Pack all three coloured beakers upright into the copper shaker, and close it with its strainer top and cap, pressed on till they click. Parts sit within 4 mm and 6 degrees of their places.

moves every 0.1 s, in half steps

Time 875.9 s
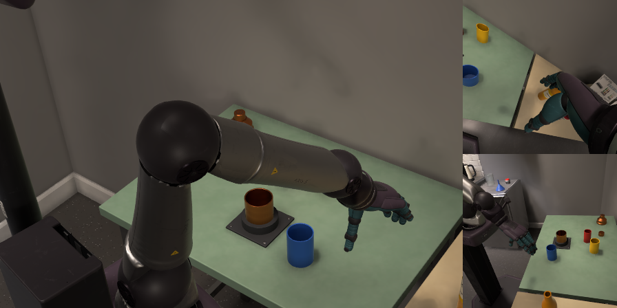C537 R549728487500600500575500566096t515488623i521606624m504606625r487607622l472604602e476624420

R499500498
hold
Ri501500500r500489501l500498501
Ri502500500m501500500r500458494l502476507
Ri502500500m502500500r502437467l506446496
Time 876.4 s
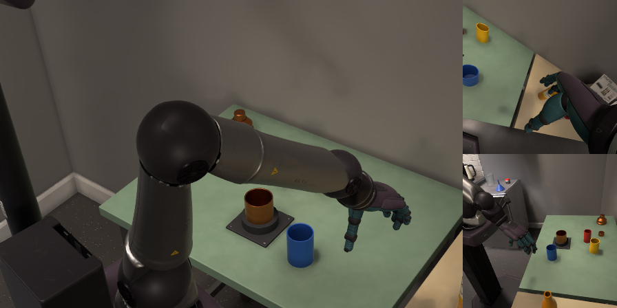C537 R549728487500600500575500566096t515488623i523605624m505606625r487575619l473588608e476624420

Rm502500500r503451448l507440468
Rl505463455
Rl501490466
hold
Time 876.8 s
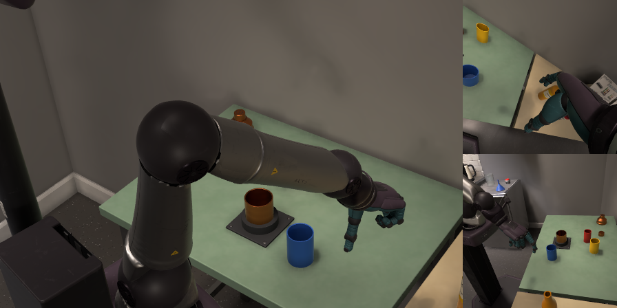C537 R549728487500600500575500566096t515488623i523606624m506606625r490540571l478538564e476624420

Rr500500498l500502495
Rr500501496l501501497 B500504500
B500513500
Rr500500498l500500499 B500527500
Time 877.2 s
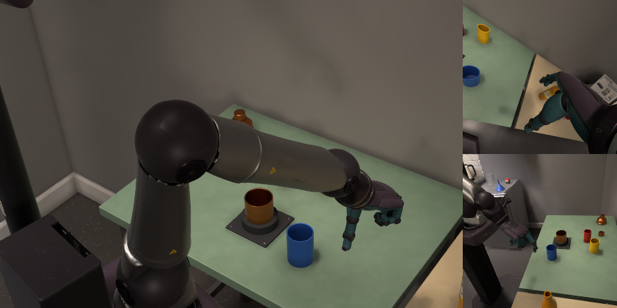C537 R547728488500600500575500566096t515488623i523606624m506606625r490540567l479539560e475624422

Rr500500499 B500540500
B500552500
B500560500
B500565500
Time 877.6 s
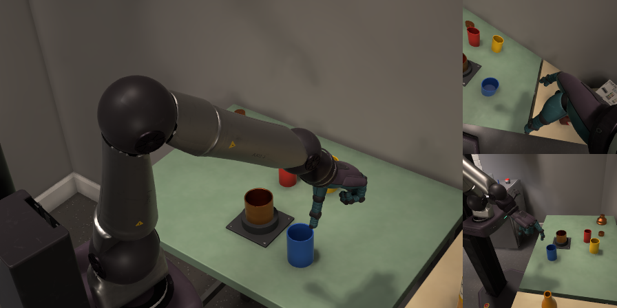C537 R532728505500600500575500566096t515488623i523606624m506606625r490540566l479539560e462624437

B500567500
B499566500
B499563499
B500556499
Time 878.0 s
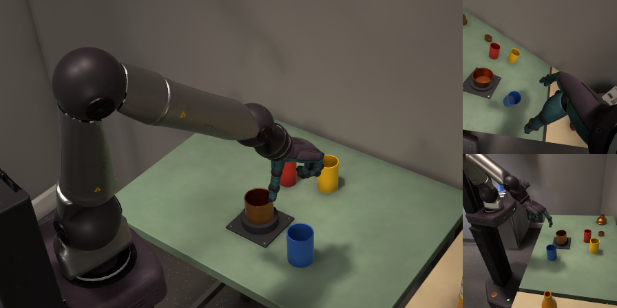C537 R514728525500600500575500566096t515488623i523606624m506606625r490540566l479539560e444624456

B500546500
B500534500
B500521500
hold
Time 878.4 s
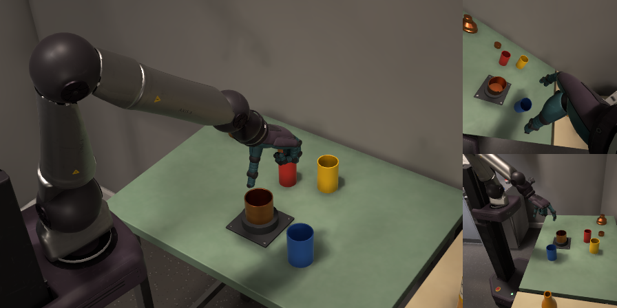C537 R506728535500600500575500566096t515488623i523606624m506606625r490540566l479539560e434624468

hold
hold
hold
R497498503
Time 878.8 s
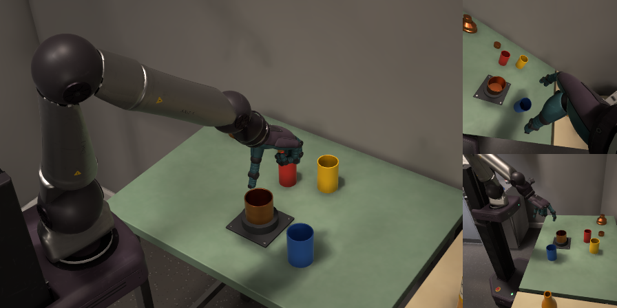C537 R507728534500600500575500566096t515488623i523606624m506606625r490540566l479539560e434624468

hold
hold
hold
R507514499500504500500t500508501i500489501m500492500
R516530497500508500500t500512501i500486501m500488500
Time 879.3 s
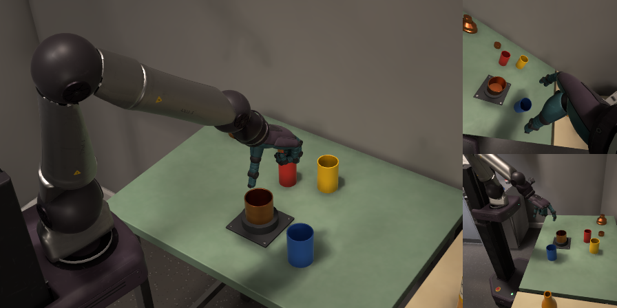C537 R507728534500600500575500566096t515488623i523605624m506606625r490540566l479539560e434624468

R529558497500512500500t500510501i501492500m500488500
R540578498500516500500t500505500i501496500m500495500
R544596497500518500500i500499500m500499500
R547604497499518498500t500509501i499495501m500497500r500500499l500500499
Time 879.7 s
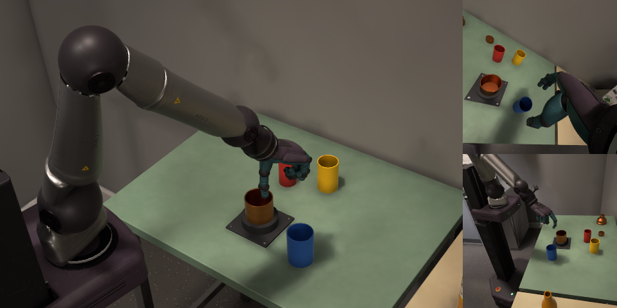C537 R512739534499600500580500560078t515500624i524592625m506594625r490540566l479539560e444625476

R544608497499518498500t500503500i500499500m500499500
R539606497499516498500t500510500i500495500m500495500r500500498l500500498
R530594496500516497500t500497500i500502500m500499500r500500501l500500501
R519576495500514497500t500496500i500502500r500500501
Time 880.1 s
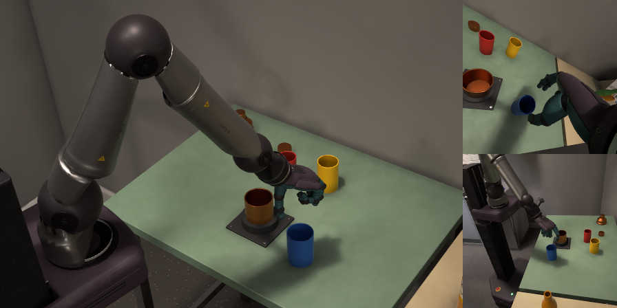C537 R519756534499600500585501552067t515507625i524588626m506590625r490540565l478539559e457630492

R511550494
Rm500501500
hold
R499502498
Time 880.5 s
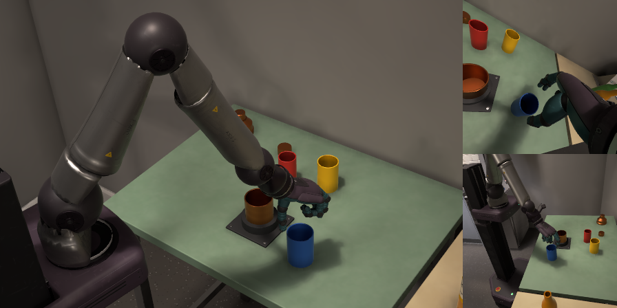C537 R520762534500600500587500549074t515502625i524591626m506591625r490540566l478539560e461633499

hold
hold
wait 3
R496498498
hold
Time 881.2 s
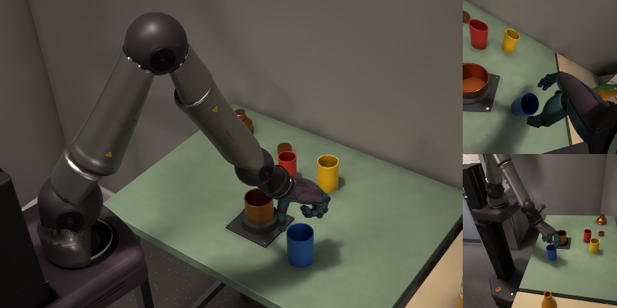C537 R520763534500600500587500549074t515502625i524591626m506591625r490540566l478539560e461633499

hold
R499498498
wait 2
R500512500
R500528500
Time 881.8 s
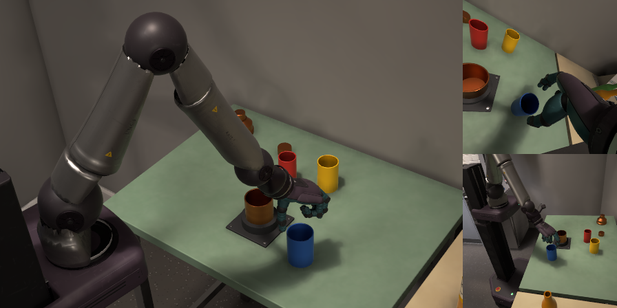C537 R520763534500600500587500549074t515502625i524591626m506591625r490540566l478539560e461633499

R498544501
R497550500
R499546498
R497538497
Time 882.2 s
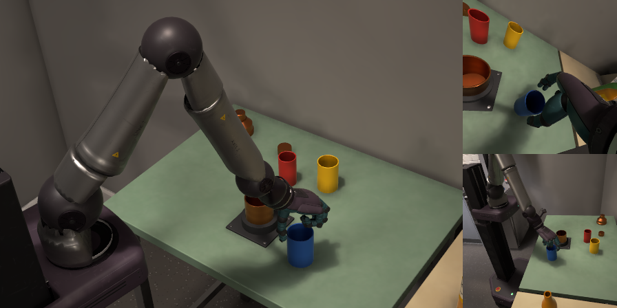C537 R520771534500600500587500549074t515502625i524591626m506591625r490540566l478539560e467637503

R499524498
hold
R499504498
hold
hold
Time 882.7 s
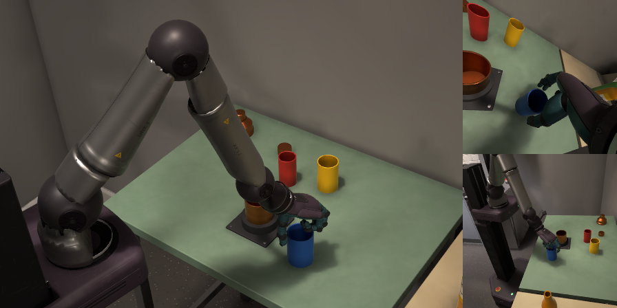C537 R520773534500600500587500549074t515502625i524591626m506591625r490540566l478539560e469639505

Rt500504500i500495500m500494500
Rt500510500i500489500m500488500
Rt500510500i500489500m500488500
Rt500510500i500489500m500488500
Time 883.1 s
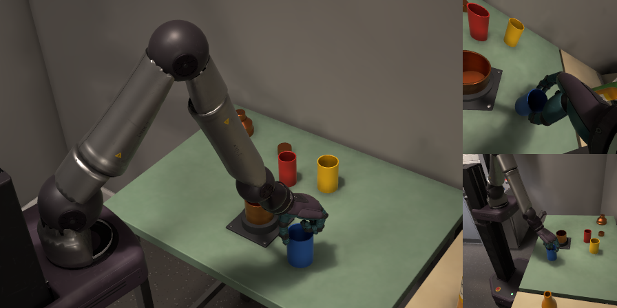C537 R520773534500600500587500549056t515510625i524581626m506580626r490540566l478539560e469639504

Rt500498500i500500499m500499500
Rt500503499i500499499m500500499r500500499l501500499
Rt500509500i500498500m500498499r500500497l501500497
Rt501512499i499496500m500496499
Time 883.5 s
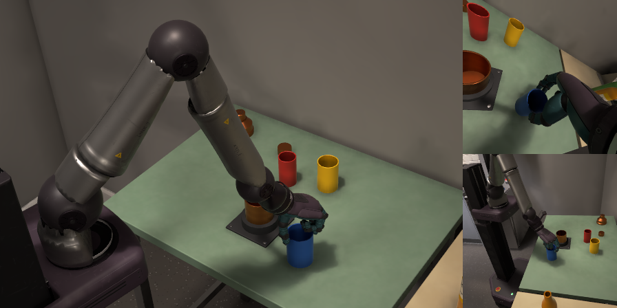C537 R520773534500600500587500549055t515511625i524581625m506580625r490540564l479539558e469639505

R499496498i499495500m500495499r500500497l501500497
R497480500t501511499i499492499m500493499r500500497
R497458503500498500500t500511499m500492499r500500497l500500498
R490426510500494500500r500500497l500500498
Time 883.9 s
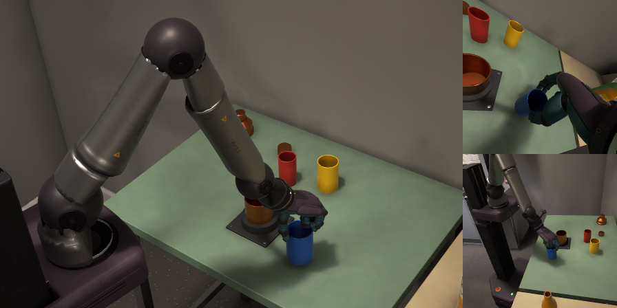C537 R520770534500600500587500549054t515511624i524580625m506579625r490540561l479539555e468638504

R482402522500490500500t500512499m500494499r500500497l500500498
R466390544500486500500
R450392565498484501500i500494500r500501498l500501498
R435406585498484501500
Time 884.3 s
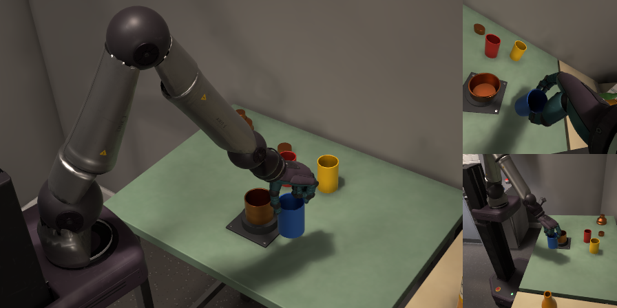C537 R515753541500600500583500556054t515511624i524580625m506579625r491540558l479540553e455629497

R426424599498484501500
R422446606500484500500r499501499l500501499
R422466603500484500500
R435486585500488500500
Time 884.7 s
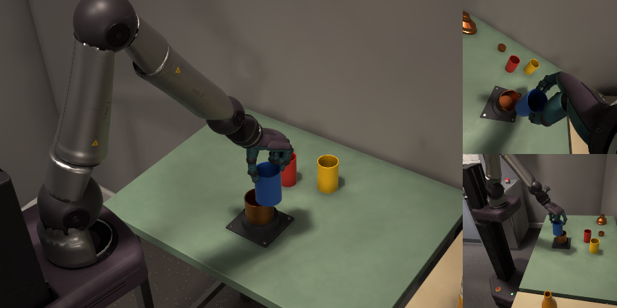C537 R504745556500600499579500562054t515511624i524579626m506579625r490541557l478541552e442624503

R450502562501490502500i499494499r500501499l500501499
R470506535
hold
R494502505
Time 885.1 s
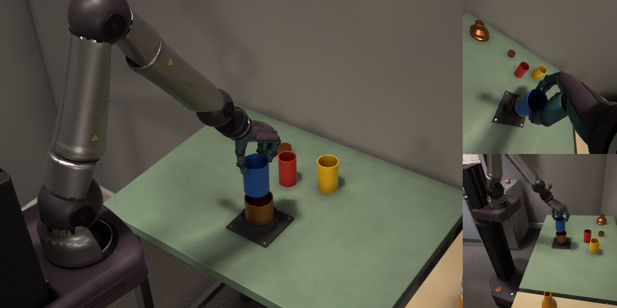C537 R498746564500600500576501565054t515511624i524579625m506579625r490542556l478542551e439624508

hold
hold
hold
R503506497
R504516499
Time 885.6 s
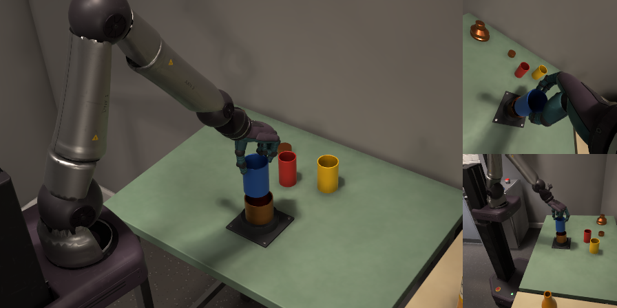C537 R498746564499600500576501565054t515511624i524579625m506579625r490542556l478542551e440624509

R507524499
R503530500
R502534499
R500538497
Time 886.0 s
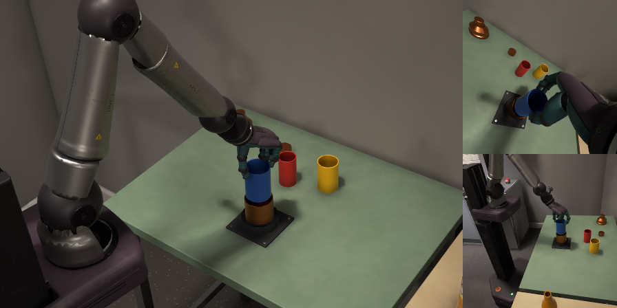C537 R499750565499600500576501565054t515511624i524579625m506579625r490542556l478542551e442626512

R499546498
R500556497
R499564498e527534564
R500568497e528538565
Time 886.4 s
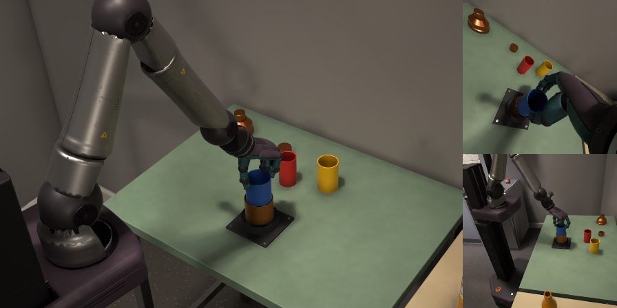C537 R499758565499600500576501565053t515511624i524579625m506579625r490542556l478542551e447630519

R499560496e524536558
R499550496e523532543
R500534497t502512499r500501500e517524530
R499522498e511516520
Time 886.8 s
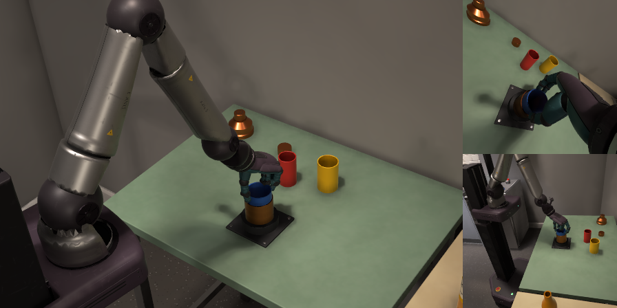C537 R499768564499600500576501565054t515511624i524579625m506579625r490542556l478542551e451635527

Re506508511
R499504498
hold
hold
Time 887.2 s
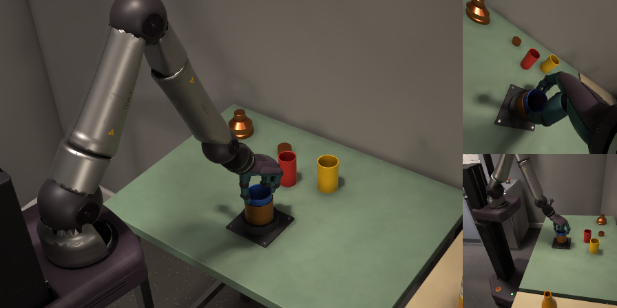C537 R499769565500600500576500565053t516510624i524579625m506578625r490543556l478542551e451636529

Rt500506500i499497500m500497500
R499496498t500501500i500501500m500500501
R500484497t500498500i500502500m500502500
R505468503t500496500i500504500m500505500
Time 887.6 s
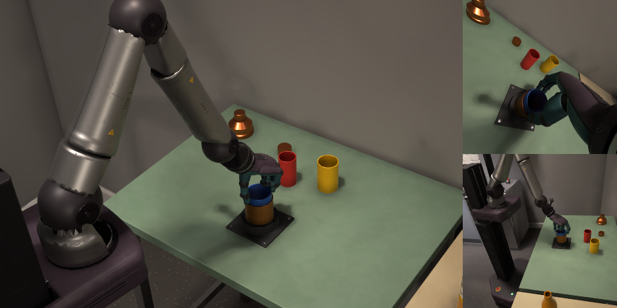C537 R499769565500600500576500565056t516509624i524581625m506579626r490543556l478542551e451636528

R527454517t500492500i500509500m500511500r500499502l500499501
R552448535t499495500m500509500r500498504l501498505
R579456554t499499500r500499503l500499503
R596466566499502498500i500501500r500499506l501498505
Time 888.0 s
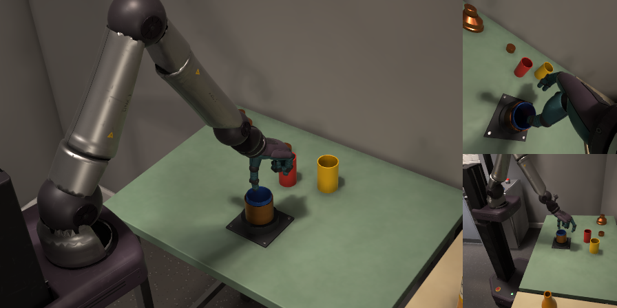C537 R507761571499600500576501565071t516503625i524589625m506590625r490541560l478541554e452633523

R605476574l500499504
R609484576r500499505
R610490577r500500502l500500502
R610496577r500500502
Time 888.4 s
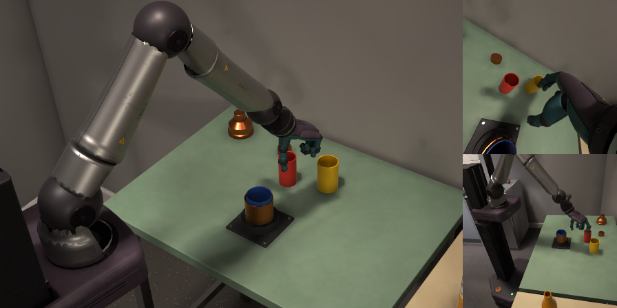C537 R523759582500600499576501565070t515504625i524589625m506590625r490540565l478539558e461640523

R604504573502502499500
R594510567
R574518553
R553522536
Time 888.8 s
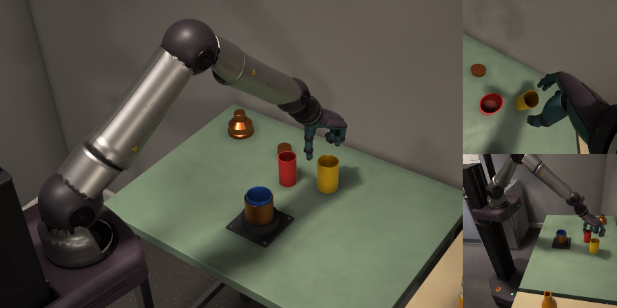C537 R540761594500600499577501564070t515504625i524589625m506590625r490540566l478539559e472650526

R529518520
hold
hold
hold
hold
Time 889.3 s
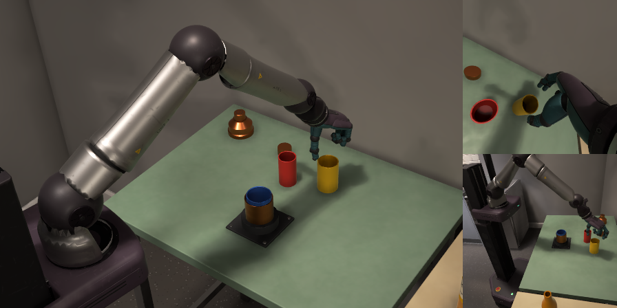C537 R542763596500600499577500564070t515504625i524589625m506590625r490540566l478539559e474654528

R500512497t500503500i500498500m500498500
R500524497t500507500i500496500m500496500r500500498l501500499
R500540497t500502500i500499500m500499500r499500500l501500500
R499546498t499499500l500500501
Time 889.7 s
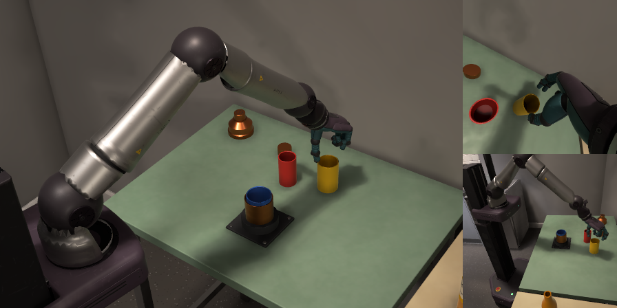C537 R542766595500600499577500564063t516509625i524587625m506587625r490540565l479539559e475656529

R497544497r500500501
R499536498
R497524497t500499500
hold
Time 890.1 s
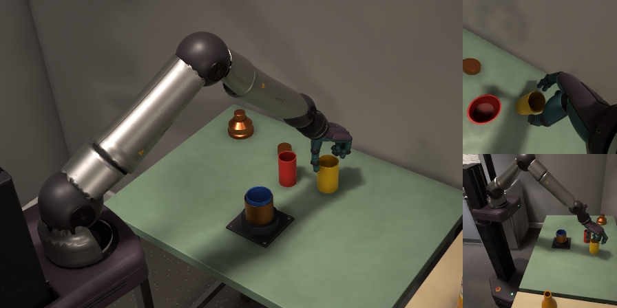C537 R542772595500600499577500564067t515506625i524588625m506588625r490540566l478539560e476660531

hold
hold
hold
Rt500511500i500488500m500488500
hold
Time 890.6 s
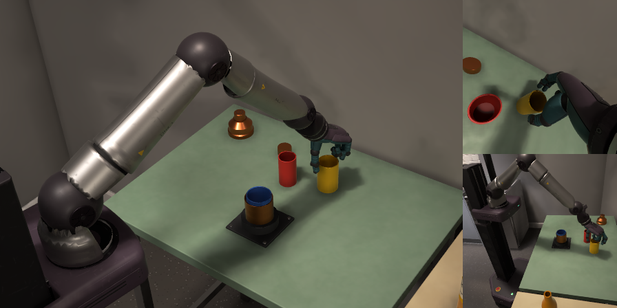C537 R542773595500600499577500564062t515508625i524585626m506585626r490540566l478539560e476660531

Rt500510500i500488500m500488500
hold
Rt500502499i499499499m500499499
Rt501507499i499498500m500498499r500500498l501500498
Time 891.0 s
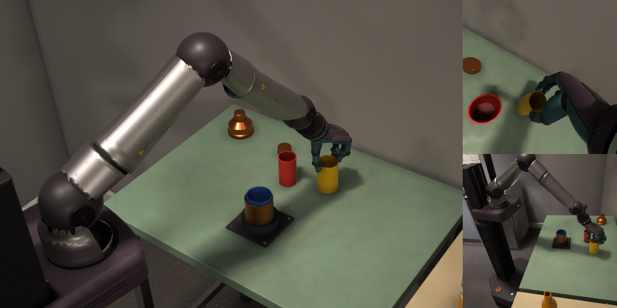C537 R542773595500600499577500564048t515513625i524576626m506577626r490540566l478539560e476660531

Rt501512498i499496499m500496498r500500497
Rr500500497l501500497
R499488498t500512499i500493499m500493499r500500497
R499474498r500500497l501500497
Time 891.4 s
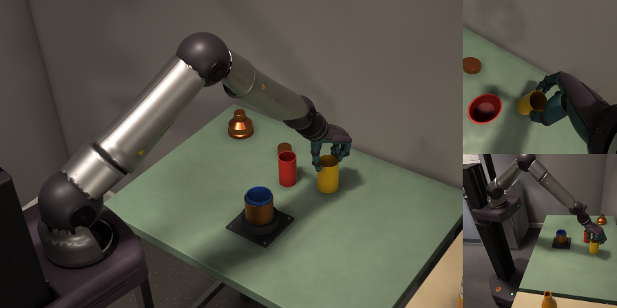C537 R542773595500600499577500564047t515515624i524576625m506577625r490540563l479539557e476660531

R493450495r500500497
R484426487r500500497l500500498
R467408475t501513498r500500497l500500498
R446402459
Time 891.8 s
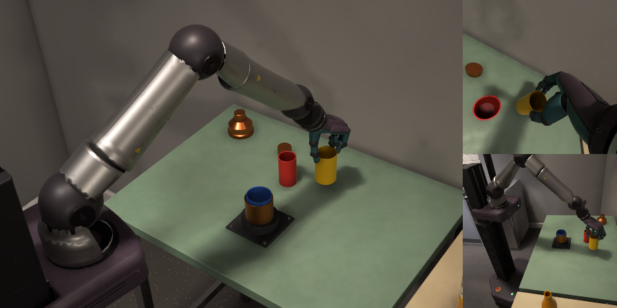C537 R540763594500600499577500564046t515515624i524576625m506576625r490540559l479539554e473653528

R428408448501498502500r500501498l500501498
R415418438
R404430431
R399440428r499501499l500501499
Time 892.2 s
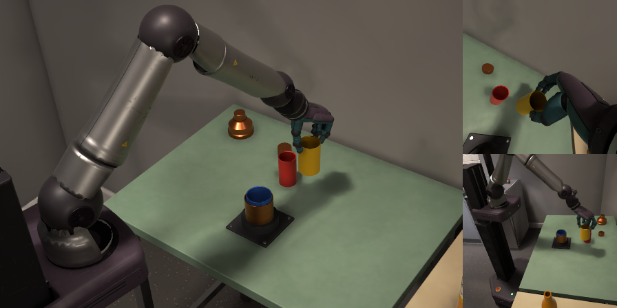C537 R528750585500600500576500564046t515515624i524576625m506576626r490541557l479540552e462638519

R394450424
R394460422
R394470422i499494499r500502499
R398480426500498500500
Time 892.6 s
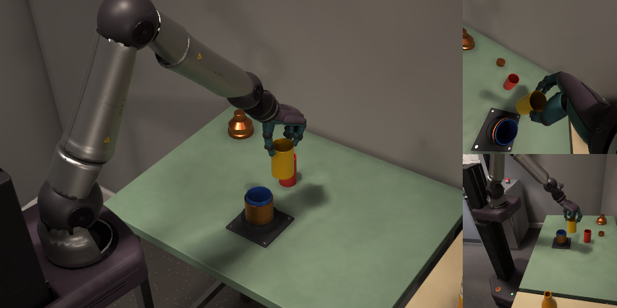C537 R511742574500600500576500564046t515515624i524576625m506576626r490542556l478541551e448627511

R412492438
R432504452
R456510469
R476510481500500503500
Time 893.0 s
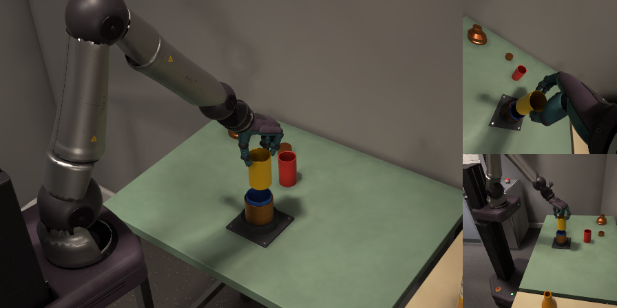C537 R499742565501600500576499565046t515515624i524576625m506576626r490543556l478541551e438623506

hold
hold
hold
hold
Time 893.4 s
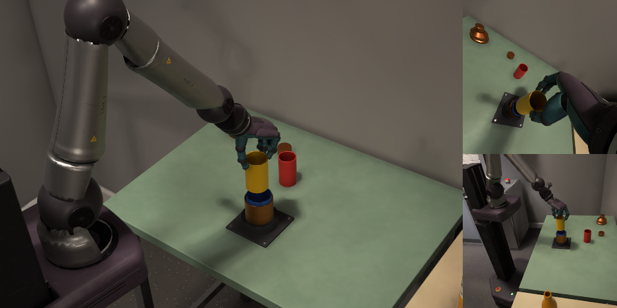C537 R498743564500600500576500565046t515515624i524576625m506576626r490543556l478541551e438623506

R500508497
R502516499
R502526499
R502530499
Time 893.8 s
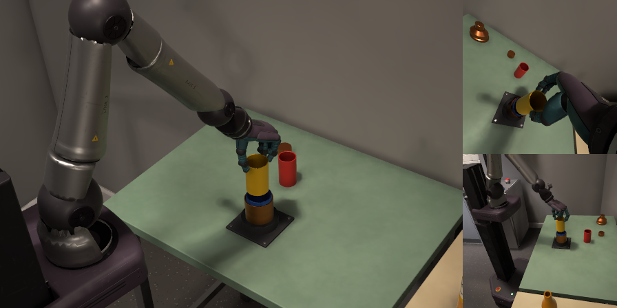C537 R498745564500600500576500565046t515515624i524576625m506576626r490543556l478541551e440624507

R500536497
R499540496
R497548497
R499556496
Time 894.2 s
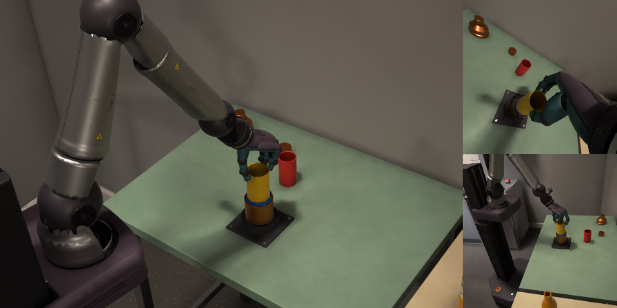C537 R499753564499600500576500565046t515515624i524576625m506576626r490543556l478541551e443626513

R499564498
R499566498
R499560498
R499550498
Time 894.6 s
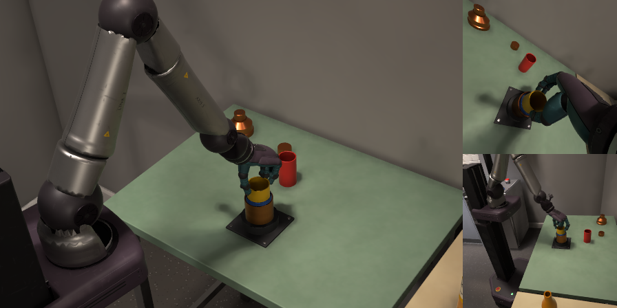C537 R499762564499600500576500565046t515515624i524576625m506576626r490543556l478541551e448631521

R499534498
R499522498
hold
hold
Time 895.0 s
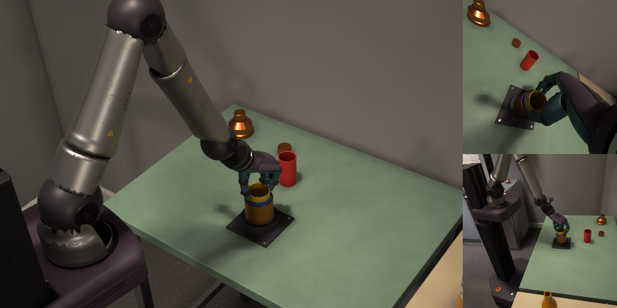C537 R498767564500600500576500565046t515515624i524576625m506576626r490543556l478541551e451634525

hold
Rt501509499i499495499m500495498
R499496498t500503500i500498500m500498500
R500482500t500499500i500501500m500501500
R502468506500498500500t500497500i500504500m500504500
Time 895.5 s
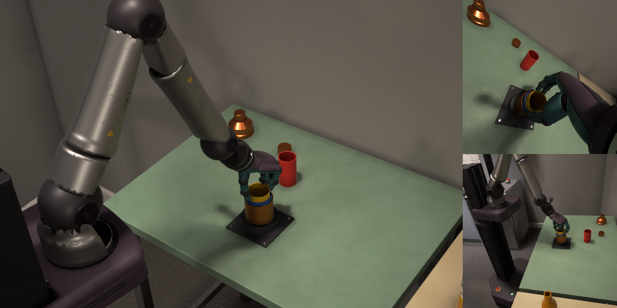C537 R498767564500600500576500565048t515514624i524576625m506577626r490543556l478541551e450634525

R516458529t500496500i500505500m500505500
R530458558500496500500t500493500i500509500m500509500r500498503l500500503
R544468588500496500500t500496500i500507500m500506500r500497504l500499503
R551478606500494500500r500499505l501498506
